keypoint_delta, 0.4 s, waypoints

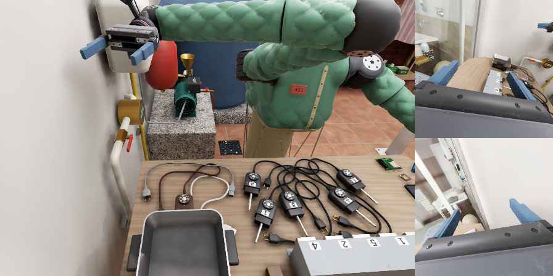R -196 187 489, -29 8 -95, -95 5 29, 110. L 597 366 229, -95 7 -31, -31 4 95, 110. Camera 642, 3 64 77, 100 -4 0

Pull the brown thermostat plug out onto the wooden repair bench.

R490605471503578517509594530 L500501499500500501500499501
